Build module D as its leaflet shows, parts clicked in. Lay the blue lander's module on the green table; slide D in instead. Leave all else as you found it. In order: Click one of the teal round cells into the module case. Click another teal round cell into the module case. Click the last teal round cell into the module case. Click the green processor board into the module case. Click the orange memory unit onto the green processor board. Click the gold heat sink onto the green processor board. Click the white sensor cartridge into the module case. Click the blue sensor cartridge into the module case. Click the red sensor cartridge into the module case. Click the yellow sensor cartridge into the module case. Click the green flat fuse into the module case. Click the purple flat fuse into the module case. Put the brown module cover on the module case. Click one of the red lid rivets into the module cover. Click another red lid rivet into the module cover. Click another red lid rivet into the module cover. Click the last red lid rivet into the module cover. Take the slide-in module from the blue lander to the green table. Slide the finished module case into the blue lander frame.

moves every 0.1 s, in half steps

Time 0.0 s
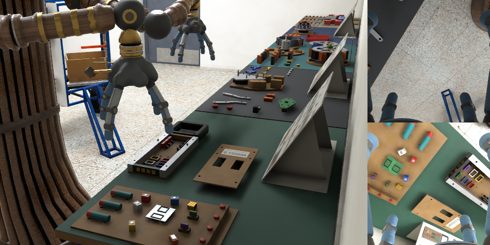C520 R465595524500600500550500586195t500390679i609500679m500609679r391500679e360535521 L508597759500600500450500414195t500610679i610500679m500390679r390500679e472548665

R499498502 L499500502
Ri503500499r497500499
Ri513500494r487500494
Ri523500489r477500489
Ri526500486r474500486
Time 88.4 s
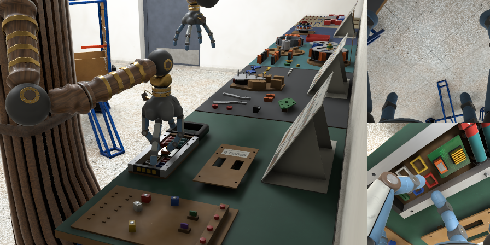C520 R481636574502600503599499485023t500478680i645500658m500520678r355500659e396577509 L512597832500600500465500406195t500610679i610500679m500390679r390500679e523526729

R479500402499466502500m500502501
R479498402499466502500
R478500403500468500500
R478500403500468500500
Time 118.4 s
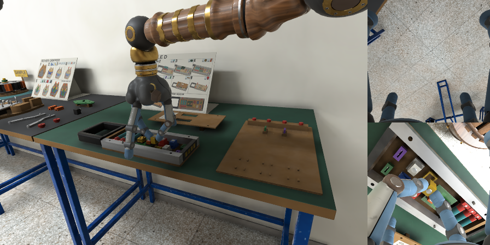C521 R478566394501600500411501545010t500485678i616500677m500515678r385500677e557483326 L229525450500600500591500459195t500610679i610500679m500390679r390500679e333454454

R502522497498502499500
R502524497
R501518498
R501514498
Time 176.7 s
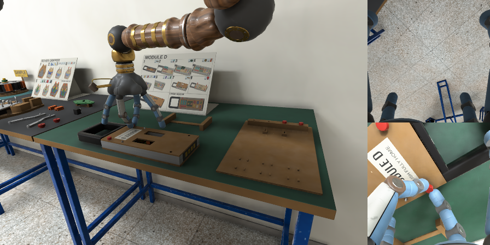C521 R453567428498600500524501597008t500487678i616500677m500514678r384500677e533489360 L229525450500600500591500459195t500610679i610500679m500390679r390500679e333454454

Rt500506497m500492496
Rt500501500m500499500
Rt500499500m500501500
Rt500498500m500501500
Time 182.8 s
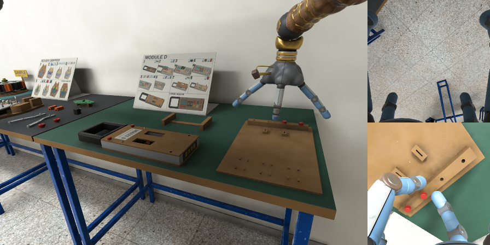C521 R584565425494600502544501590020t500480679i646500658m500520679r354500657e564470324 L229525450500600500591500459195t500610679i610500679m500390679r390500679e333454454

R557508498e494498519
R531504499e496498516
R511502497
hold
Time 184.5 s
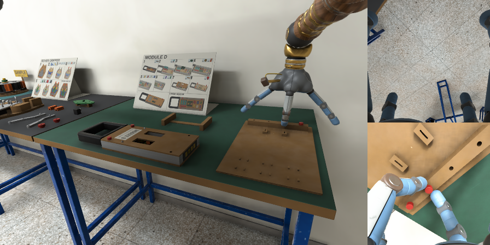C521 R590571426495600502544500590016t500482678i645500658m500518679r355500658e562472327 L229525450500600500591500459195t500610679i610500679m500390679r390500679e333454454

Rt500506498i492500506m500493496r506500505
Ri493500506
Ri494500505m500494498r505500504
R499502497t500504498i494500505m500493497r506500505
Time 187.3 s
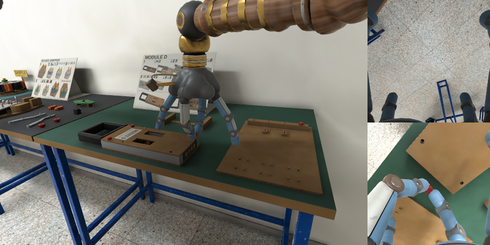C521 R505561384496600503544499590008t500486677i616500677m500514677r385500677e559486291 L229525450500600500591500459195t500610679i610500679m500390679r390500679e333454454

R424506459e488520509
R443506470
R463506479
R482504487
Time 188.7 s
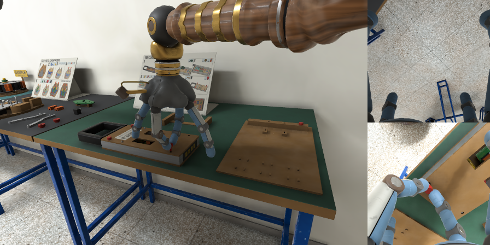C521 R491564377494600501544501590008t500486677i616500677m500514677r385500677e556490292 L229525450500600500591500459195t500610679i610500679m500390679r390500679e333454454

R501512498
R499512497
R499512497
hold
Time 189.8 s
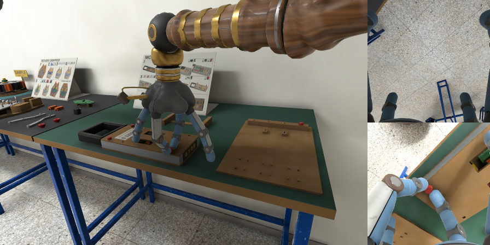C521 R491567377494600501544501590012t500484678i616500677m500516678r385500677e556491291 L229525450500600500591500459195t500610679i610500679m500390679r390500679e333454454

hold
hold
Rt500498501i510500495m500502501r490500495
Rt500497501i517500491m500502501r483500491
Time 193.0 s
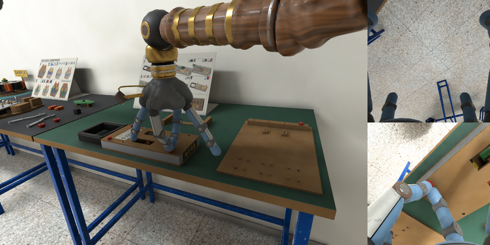C521 R491565377500600500544500590000t500494679i624500673m500508679r372500672e556491295 L229525450500600500591500459195t500610679i610500679m500390679r390500679e333454454

R552480518t500499498i508500495m500498496r492500494
R577488526501500503500t500488501i515500490m500508499r486500490
R592496532t500486501i516500489m500512500r487500490
R598500535t500490501i514500489r488500490
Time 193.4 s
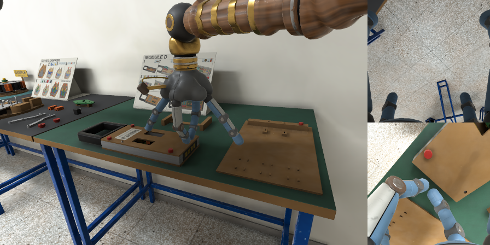C521 R507562383499600500544501590010t500484679i635500666m500513677r361500663e560485293 L229525450500600500591500459195t500610679i610500679m500390679r390500679e333454454

R599502536502500501500i511500491r493500494e519468499
R598502535e517470503
R598502535e513476505
R598502535502500501500e510480510
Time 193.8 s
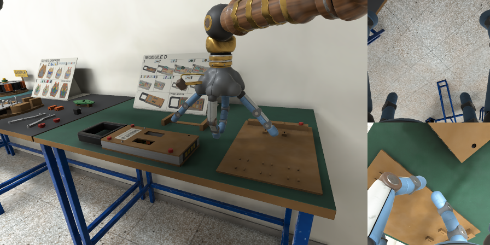C521 R528563391498600500544501590020t500480679i646500658m500520678r354500657e563479293 L229525450500600500591500459195t500610679i610500679m500390679r390500679e333454454

R599502533e511480513
R598502535503500499500e510482519
R598500535e510484524
R598500535503500499500e508484530
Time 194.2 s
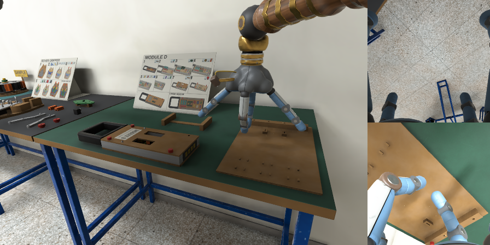C521 R550563400497600501544501590020t500480679i646500657m500520678r354500657e566475297 L229525450500600500591500459195t500610679i610500679m500390679r390500679e333454454

R598502535e506486533
R598502535502502501500e503486539
R596502534e502488545
R598502535503500499500e502488549
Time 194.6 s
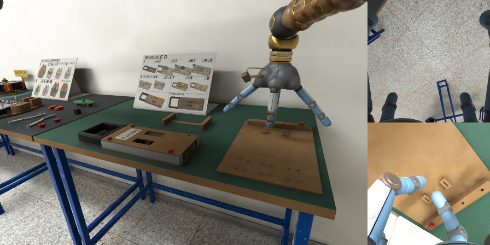C521 R570564407495600501545501589020t500480679i646500657m500520678r354500657e567471305 L229524450500600500591500459195t500610679i610500679m500390679r390500679e333454454

R598502535e499488555
R594504533e497488563
R590508532e493490569
R576510529503500499500
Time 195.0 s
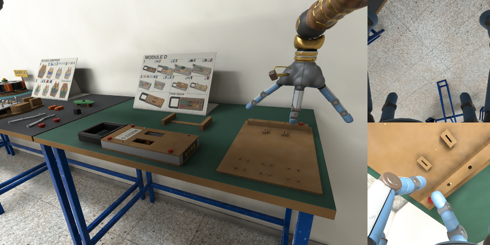C521 R594565416494600502544501590020t500480679i646500657m500520678r354500657e566469318 L229525450500600500591500459195t500610679i610500679m500390679r390500679e333454454

R552508518
R530506508
hold
hold
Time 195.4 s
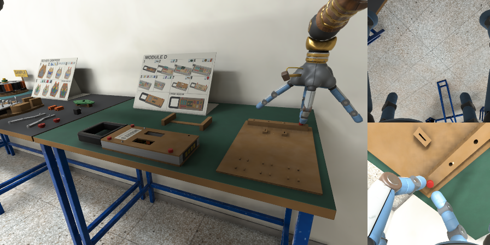C521 R602567419494600502544501590020t500480679i646500657m500520678r354500657e565468325 L229525450500600500591500459195t500610679i610500679m500390679r390500679e333454454

hold
hold
hold
hold
R498500499
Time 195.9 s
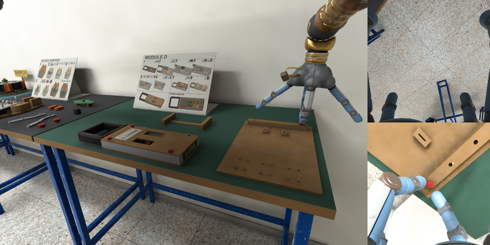C521 R601567419495600502544500590020t500480679i646500657m500520678r354500657e565468324 L229525450500600500591500459195t500610679i610500679m500390679r390500679e333454454

hold
hold
hold
R498506499t500498500m500502500
R498514499
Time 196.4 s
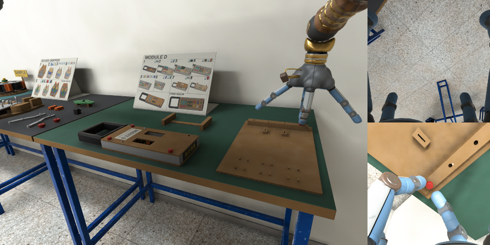C521 R601568419495600502544500590021t500479679i646500657m500521678r354500657e565469325 L229525450500600500591500459195t500610679i610500679m500390679r390500679e333454454

R498514499
R498512499t500503500m500498500
R499510497t500505500m500496500
R499510497t500505500
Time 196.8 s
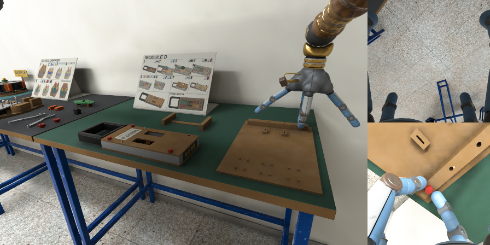C521 R601571420495600502544500590017t500482679i646500657m500519679r354500657e564471326 L229525450500600500591500459195t500610679i610500679m500390679r390500679e333454454

Rt500505500m500496500
Rt500502499m500497499
Rt500505497i496500504m500493496r504500504
R501504498i493500506r506500505
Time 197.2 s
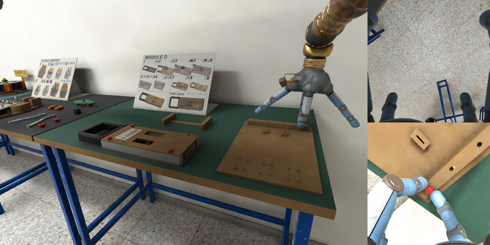C521 R601571420495600503544500590015t500483679i646500658m500518679r354500658e563471326 L229525450500600500591500459195t500610679i610500679m500390679r390500679e333454454

Rt500507497i492500506m500492496r506500505
Ri496500503m500493498r505500504
Rt500506497i495500504r505500504
R499502497
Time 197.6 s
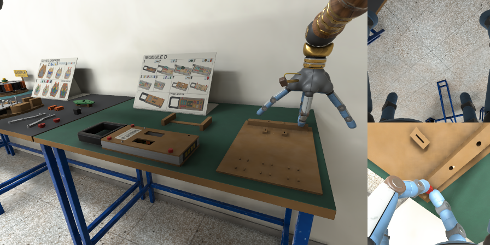C521 R601571420495600503544500590006t500488677i638500664m500514677r361500664e563471326 L229525450500600500591500459195t500610679i610500679m500390679r390500679e333454454

R500502496498500499500t500502499i494500504m500494497r505500503
R500500496t500504498m500493496r504500503
R498494495500500500500t500505498i496500503m500492496r505500503
R498480495t500506497i494500504m500491495r507500504
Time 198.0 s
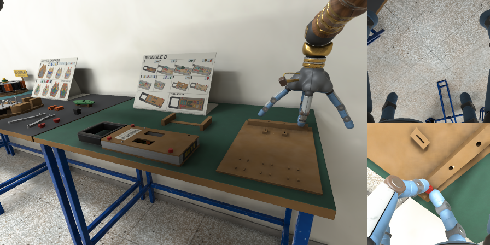C521 R601570420495600502544500590008t500487677i632500668m500515678r367500668e564470326 L229525450500600500591500459195t500610679i610500679m500390679r390500679e333454454

R498466496t500507496i493500504m500489493e508480498
R481458494t500509495i495500503m500487492r507500504
R458458490i495500503m500486492r507500504
R430474486t500510494i494500503m500485491r507500504
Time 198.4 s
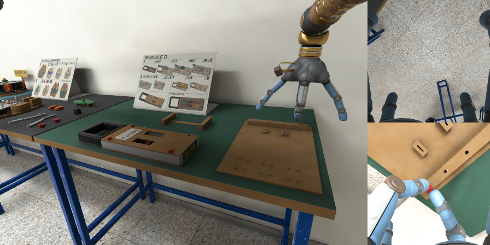C521 R595561418496600502544500590008t500487678i625500673m500515678r377500673e566467320 L229525450500600500591500459195t500610679i610500679m500390679r390500679e333454454

R411490482t500511494m500484491r507500503e504508465
R402498481i495500502r505500503e501512470
R401500481i495500502r504500502e498514476
R398500481e496516479
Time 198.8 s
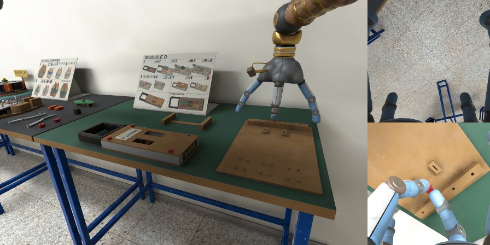C521 R576561415496600503544499590007t500488678i619500676m500515678r382500676e567469311 L229525450500600500591500459195t500610679i610500679m500390679r390500679e333454454

R398500481e494518485
R401500481e494518487
R401500481e492518493
R401500481e490520497
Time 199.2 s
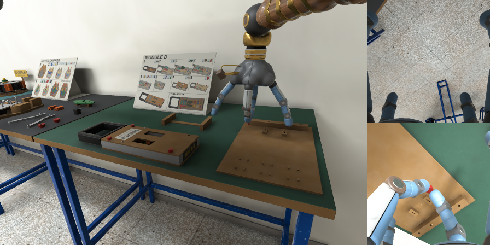C521 R550561411496600503544499590007t500488677i616500676m500515678r384500677e566473306 L229525450500600500591500459195t500610679i610500679m500390679r390500679e333454454

R399502480e490520501
R401500481
R401500481
R401500481
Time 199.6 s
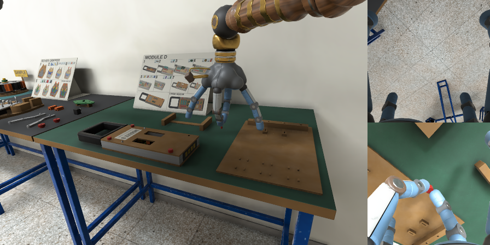C521 R528561407496600503544500590007t500488677i616500676m500515678r384500677e564478306 L229525450500600500591500459195t500610679i610500679m500390679r390500679e333454454

R403502480e487522518
R408504480e487520523
R415506484500500500500e484522523
R434506486
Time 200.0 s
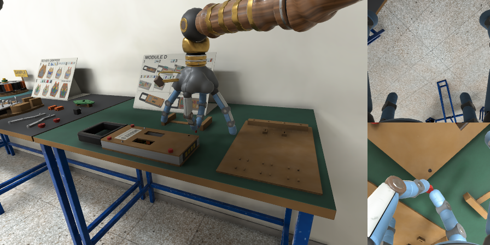C521 R510562403496600503544499590007t500488677i616500676m500515678r384500677e561483309 L229525450500600500591500459195t500610679i610500679m500390679r390500679e333454454

R459504488
R481504494
R495502497
R499500497499500502500
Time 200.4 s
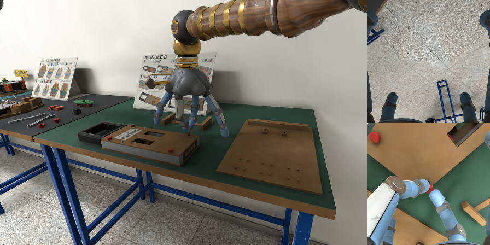C521 R504563402496600502544500590007t500488677i616500676m500515678r384500677e559485311 L229525450500600500591500459195t500610679i610500679m500390679r390500679e333454454

hold
R501498498
hold
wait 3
R504498498i499500501m498483490r501500500
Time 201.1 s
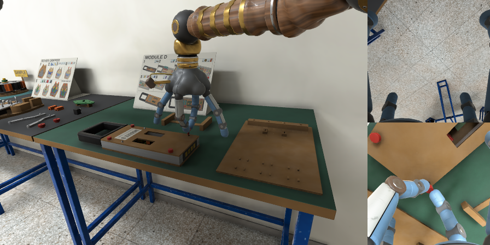C521 R504563402496600502544500590007t500488677i616500676m500515678r384500677e559485311 L229525450500600500591500459195t500610679i610500679m500390679r390500679e333454454

hold
R502500497
hold
hold
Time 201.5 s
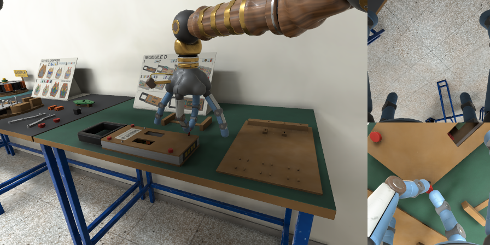C521 R504563402496600502544500590007t500488677i616500677m499515678r385500677e559485311 L229525450500600500591500459195t500610679i610500679m500390679r390500679e333454454

R500498496506500501500
R500500496510500503500t500505497m502490494
R501502494511500504500t500505497
R500502496513498505500t500495504i530500480m502506505r469500481
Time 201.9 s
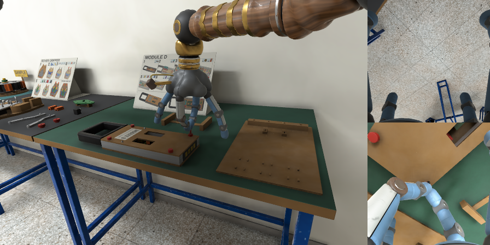C521 R504563402494600508544496590000t500494675i616500677m499506673r385500677e559486305 L229525450500600500591500459195t500610679i610500679m500390679r390500679e333454454

R500500496t500497504m501505505
Rt500499503i525500483
Rt500503501m500498502
Rt500494500m500505501
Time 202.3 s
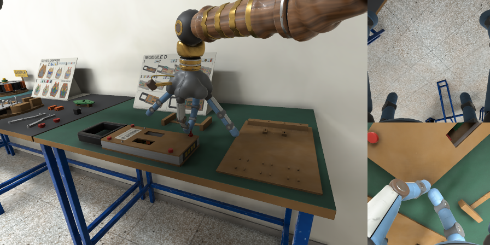C521 R504563402492599511544493590001t500491679i645500658m500511678r355500659e559486303 L229525450500600500591500459195t500610679i610500679m500390679r390500679e333454454

Rt500488500m500510500
Rm500510500
hold
hold
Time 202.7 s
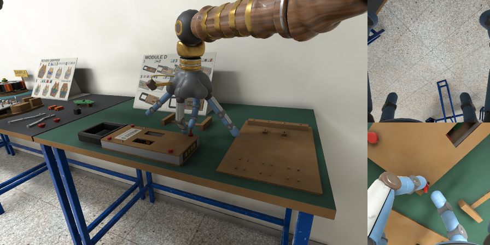C521 R504563402492599511544493590019t500480679i646500657m500519679r354500658e559486302 L229525450500600500591500459195t500610679i610500679m500390679r390500679e333454454

hold
hold
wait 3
R501500498497500498500
R501500498493500496500t500503500m500497500
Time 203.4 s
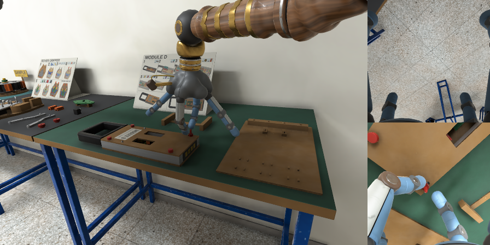C521 R504563402493599510544494590022t500479679i646500657m500521679r354500658e559486304 L229525450500600500591500459195t500610679i610500679m500390679r390500679e333454454

R500500500491500492500t500505500m500495500
R497500501489500491500t500505500m500494500
R497500501491500492500t500505500m500494500
R498498499491500495500t500505500m500494499
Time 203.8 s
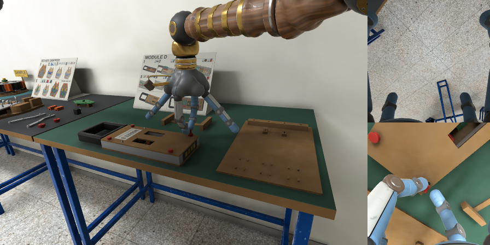C521 R503564402498600503543498590013t500484679i646500657m500516679r354500658e559485312 L229525450500600500591500459195t500610679i610500679m500390679r390500679e333454454

R501498498495500497500t500505500m500494499
R501502498t500505500m500494500
R502506497t500505500m500495500
R502508497t500502499m500498499
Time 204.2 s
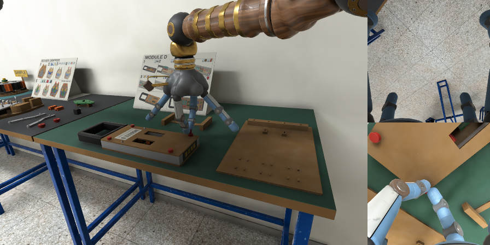C521 R504564402500600500543500590000t500491679i646500657m500509680r354500658e559485314 L229525450500600500591500459195t500610679i610500679m500390679r390500679e333454454

R501510498t500505497i499500501m500493496r502500501
R499510497t500507496i495500504m500489494r506500505
R499510497t500508496i491500508m500488493r508500506
R501510498m500490495r508500506
